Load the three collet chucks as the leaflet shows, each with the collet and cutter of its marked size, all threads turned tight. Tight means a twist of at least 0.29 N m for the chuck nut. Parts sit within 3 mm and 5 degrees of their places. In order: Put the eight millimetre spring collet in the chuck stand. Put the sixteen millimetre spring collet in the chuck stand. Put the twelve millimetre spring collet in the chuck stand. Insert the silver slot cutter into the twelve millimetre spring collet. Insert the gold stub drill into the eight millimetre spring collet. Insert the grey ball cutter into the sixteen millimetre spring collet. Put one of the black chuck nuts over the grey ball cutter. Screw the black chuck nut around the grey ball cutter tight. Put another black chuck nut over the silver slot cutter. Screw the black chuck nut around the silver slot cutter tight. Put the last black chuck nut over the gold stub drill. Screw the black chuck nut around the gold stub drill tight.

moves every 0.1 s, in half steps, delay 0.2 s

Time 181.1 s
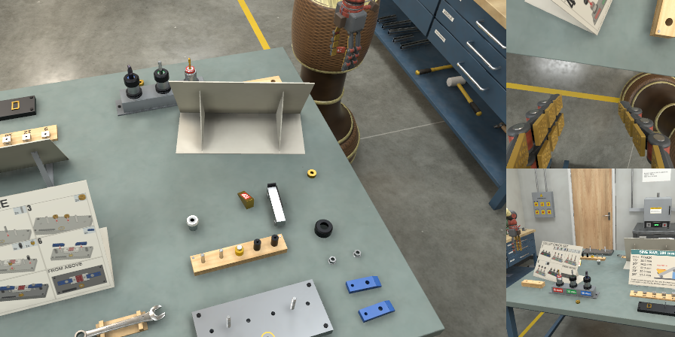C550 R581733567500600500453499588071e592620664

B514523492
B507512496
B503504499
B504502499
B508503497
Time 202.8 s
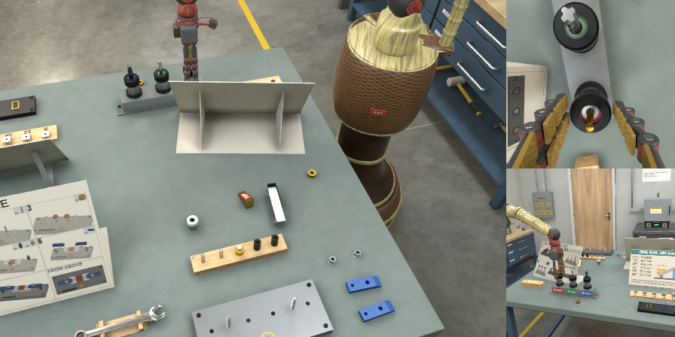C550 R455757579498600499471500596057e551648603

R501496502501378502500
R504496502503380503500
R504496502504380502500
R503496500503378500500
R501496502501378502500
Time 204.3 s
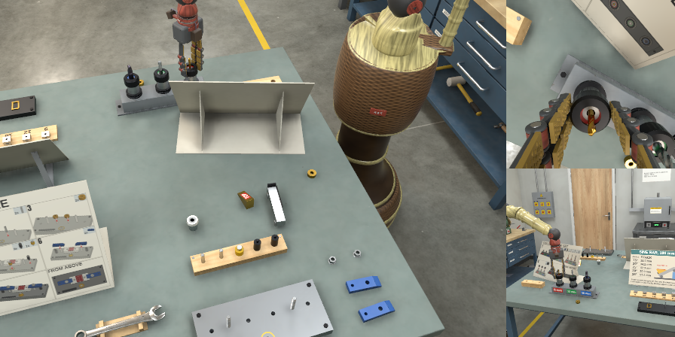C550 R455757578499600499435499424048e551648603

hold
R503496500497548500500
R503496500497596500500
R503496500497620500500
R503496500497620500500
R503496500494622500500
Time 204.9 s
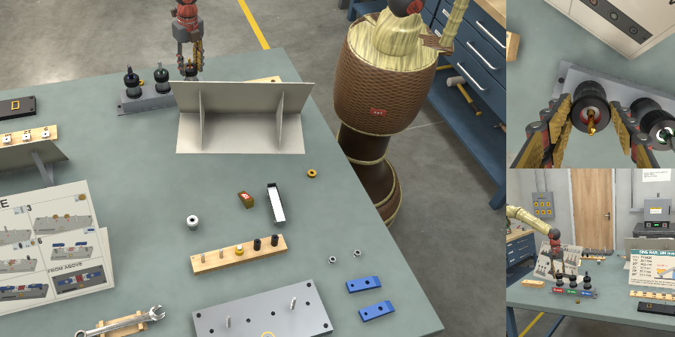C550 R455757578499600500415499448048e551648602

R503496500494622500500
R503496500494622500500
R502496499497622500500
R502496499496622498500
R502496499496620498500
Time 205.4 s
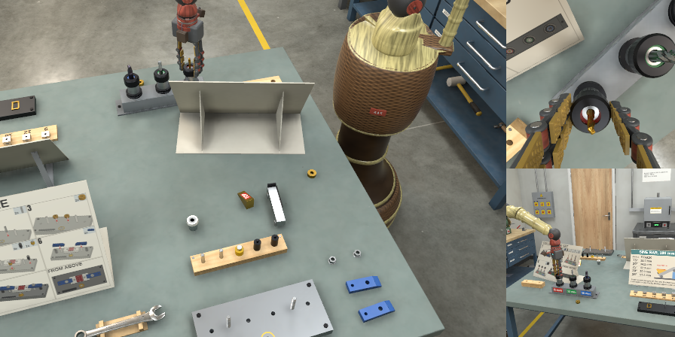C550 R455757579498600500413499549048e551648602

R503496500494620500500
R503496500494622500500
R503496500493622501500
R503496500493622501500
R503496500493622501500
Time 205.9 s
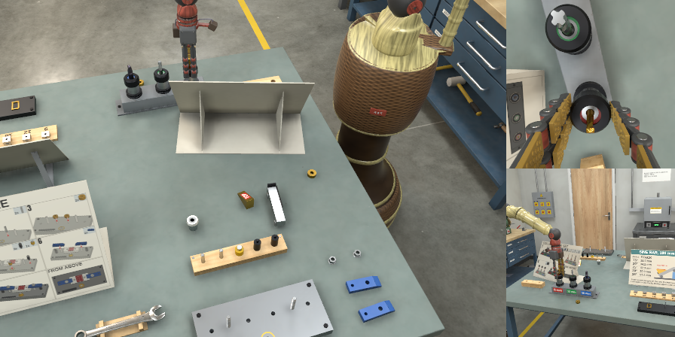C550 R455757579498600501500499600048e551648602

R503496500493622501500
R503496500493622501500
R503496500494622502500
R503496500494620502500
R503496500495620504500
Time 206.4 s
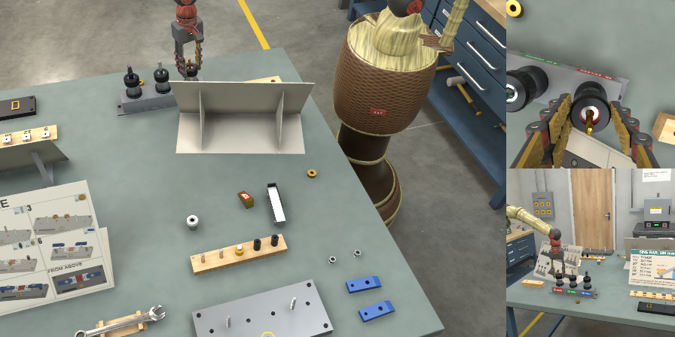C550 R455757579500600501587500548048e551649602

R503496500495622504500
R503496500497622503500
R503496500497622503500
R503496500497614503510
R503496500497574503508
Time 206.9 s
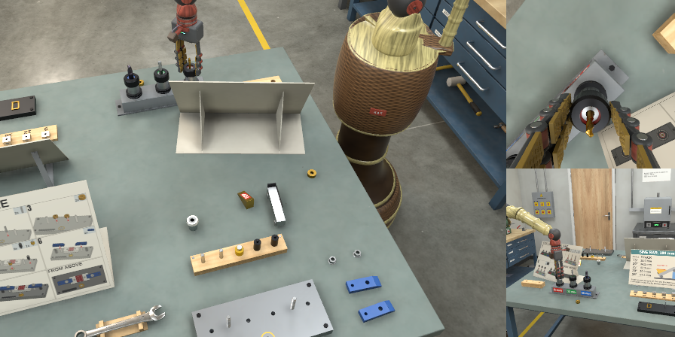C550 R455757579500600500585500447048e551648603

R503496500498530501500
hold
hold
hold
hold
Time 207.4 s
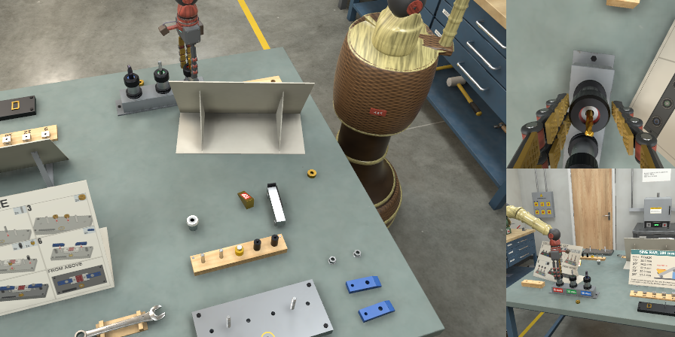C550 R455757578499600500545500411057e551648602

hold
R503496503500454500500
R503496503501406502500
R503496503501380502500
R504496502501378502500
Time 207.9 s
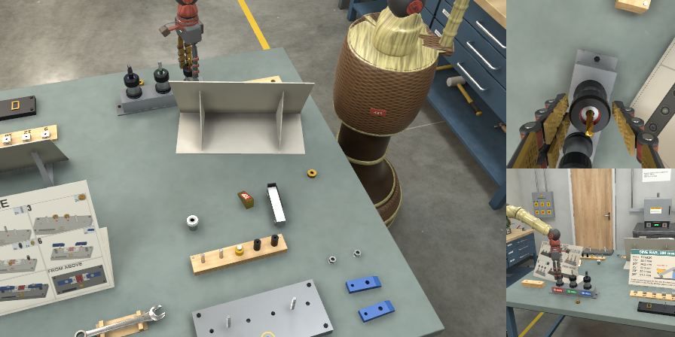C550 R455757579499600499562500422056e551648603

R503496500504380502500
R501496502504380502500
R503496500501378502500
R503496503501378502500
R503496503501378502500
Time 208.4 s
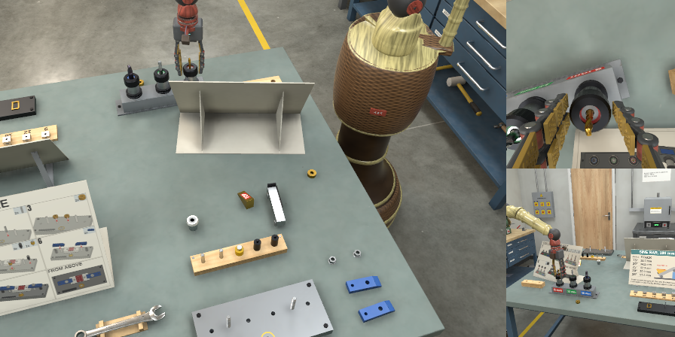C550 R455757578498600500599502516056e551648602

R503494503504380502500
R503494500503380500500
R504496502503378500500
R504498502501378502500
R503496503501380502500
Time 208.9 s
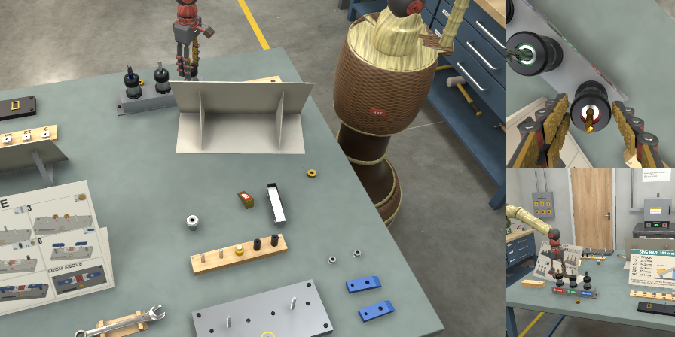C550 R455757578499600499534501594056e551648603

R501496502503380503500
R501494502503378503500
R504496502504378502500
R504496502503380500500
R503496500503380500500
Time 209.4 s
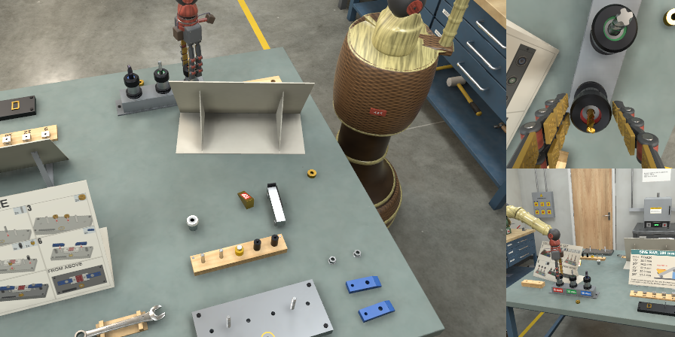C550 R455757579498600499434500575056e551648603

R501496502501378502500
R501496502501378502500
R504496502501380502500
R504496502503380503500
R504496502503386503480
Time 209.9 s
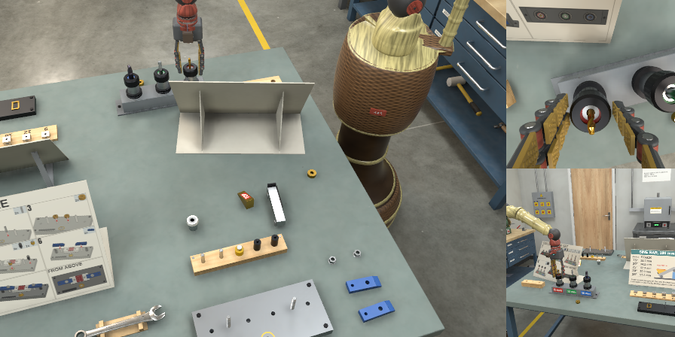C550 R455757579499600499402499479056e551648603

R504496502501426502500
R501496502500470500500
R501496502
hold
hold
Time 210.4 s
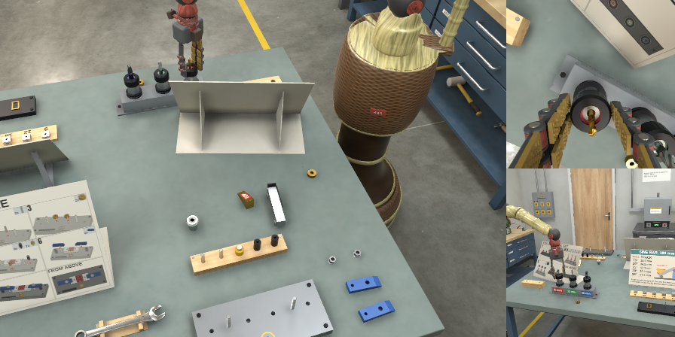C550 R455757579499600499434498425049e551648603

hold
hold
hold
hold
R504496502500546500500
R504496502499594498500
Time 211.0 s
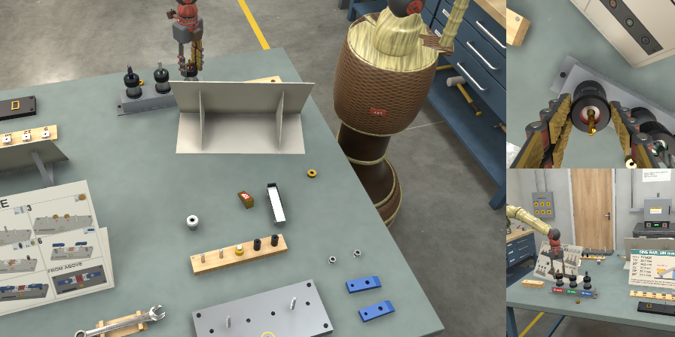C550 R455757579499600499434498425048e551648603

R503496500497620500500
R504496502496620498500
R503496500496622498500
R503496500496622498500
R503496500497622500500
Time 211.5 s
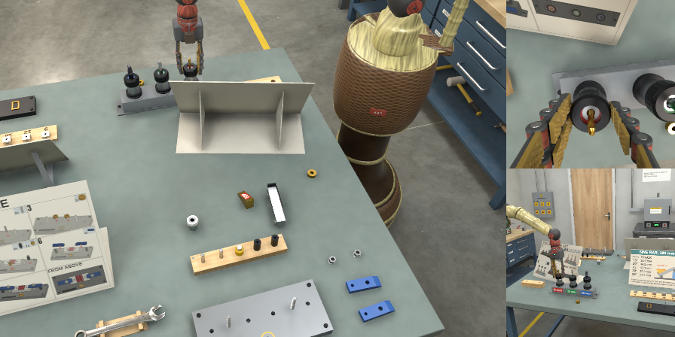C550 R455757579498600500401498487048e551648603

R503496500496620498500
R503496500496622498500
R503496500496622498500
R503496500494622500500
R503496500494620500500
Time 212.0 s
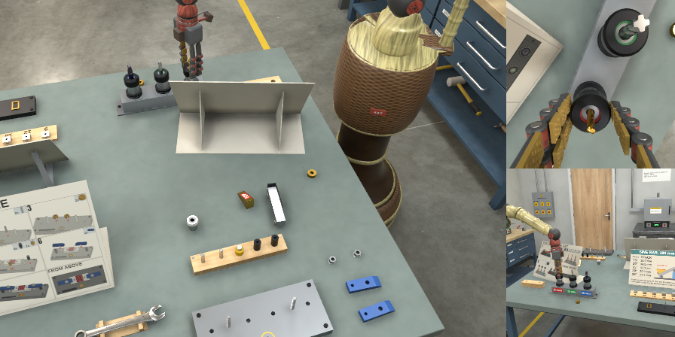C550 R455757579498600500441499580048e551648602

R501496502494622500500
R501496502494622500500
R501496502493622501500
R501496502494620502500
R501496502494622502500
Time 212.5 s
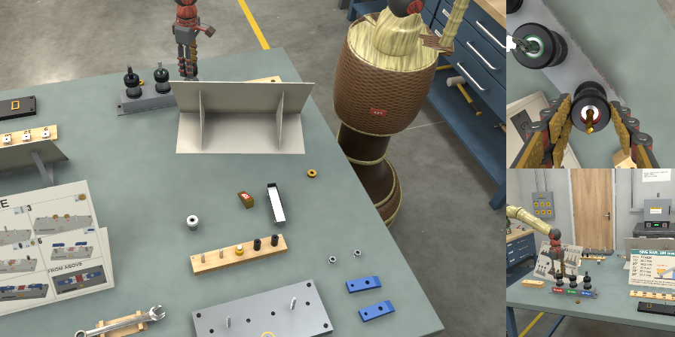C550 R455757579499600501542499591048e551649602

R501496502494622502500
R501496502494622502500
R501496502497620503500
R501496502497620503500
R501496502497622503500
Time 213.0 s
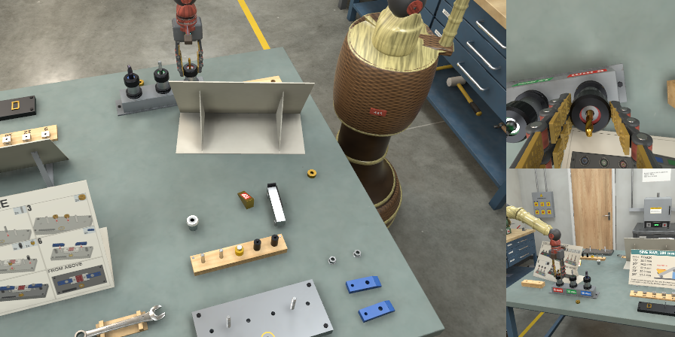C550 R455757579500600500600500508048e551649603

R501496502498622501500
R501496502498614501510
R501496502498574501509
R501496502498530501500
hold
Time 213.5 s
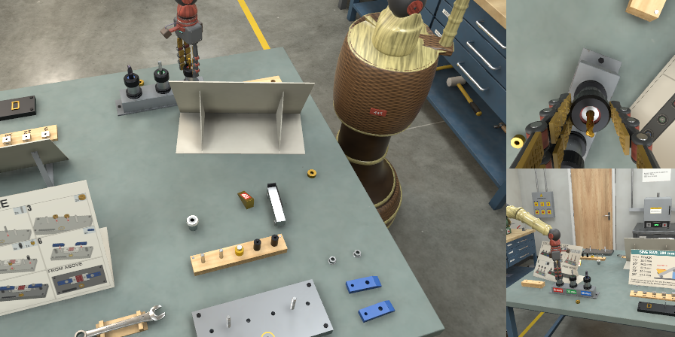C550 R455757579499600499557500418048e551648603

hold
hold
hold
R505496503500500500500
hold
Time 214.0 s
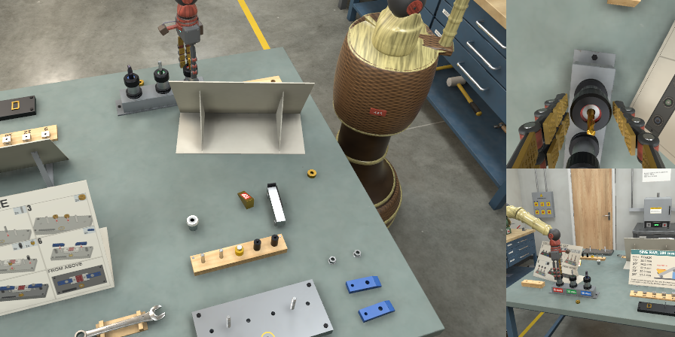C550 R455757579498600499545500411057e551648603

hold
hold
R503496500500452500500
R503496500501406502500
R504496502501380502500
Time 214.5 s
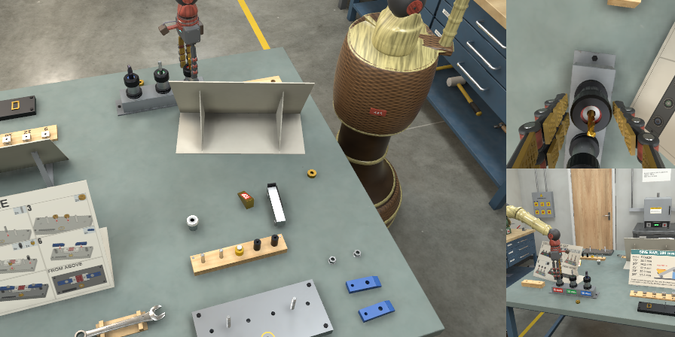C550 R455757579498600499547500412057e551648603

R504496502503380500500
R503496503503378500500
R501496502503378503500
R504496502501378502500
R504496502501380502500
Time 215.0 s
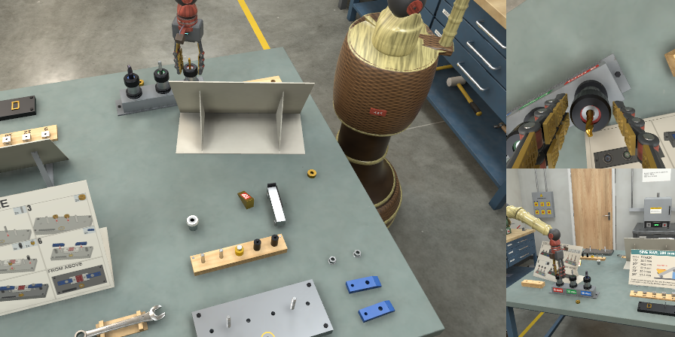C550 R455757579499600499600501495057e551648603

R503496503503380500500
R501496502503378503500
R503496500503378503500
R504496502501380502500
R504496502503380500500
